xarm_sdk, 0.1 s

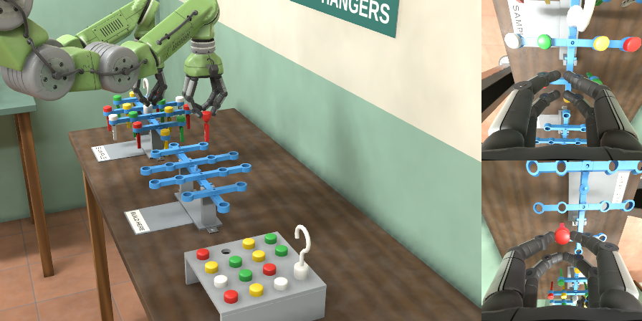R 551 75 1052, -1 -1 -100, -100 -1 1, 19, tips 18 -16 146, 18 19 146, -18 7 143, -18 -5 143. L 471 330 1010, -1 0 -100, 100 1 -1, 3, tips 18 9 147, 18 -9 147, -18 -10 147, -18 10 147. Base. Camera 76 -1335 1584, 34 84 -41, 93 -38 0
right.set_servo_cartesian([551.3, 74.7, 1052.4, 179.5, -0.4, -89.3])
right.set_gripper_position(129)
right.move_thumb(18.2, -16.2, 146.3)
right.move_index(18.4, 18.9, 146.1)
right.move_middle(-18.4, 6.9, 142.7)
right.move_ring(-18.4, -4.6, 142.6)
left.set_servo_cartesian([470.7, 329.7, 1009.7, -179.7, -0.1, 90.6])
left.set_gripper_position(19)
left.move_thumb(18.4, 9.4, 146.6)
left.move_index(18.4, -9.4, 146.9)
left.move_middle(-18.4, -9.6, 146.5)
left.move_ring(-18.4, 9.8, 146.6)
base.move(0.0, 0.0, 0.0)

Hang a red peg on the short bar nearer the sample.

right.set_servo_cartesian([555.7, 124.4, 1042.4, 179.9, 0.2, -89.4])
right.set_gripper_position(31)
right.move_thumb(18.2, -2.5, 140.5)
right.move_index(18.4, -1.0, 138.2)
right.move_middle(-18.4, -1.7, 138.3)
right.move_ring(-18.4, 3.9, 137.9)
left.set_servo_cartesian([470.7, 329.7, 1009.6, -179.7, -0.1, 90.6])
left.set_gripper_position(18)
left.move_index(18.4, -9.2, 146.9)
left.move_middle(-18.4, -9.5, 146.6)
left.move_ring(-18.4, 9.5, 146.7)
base.move(-0.1, 0.0, 0.0)
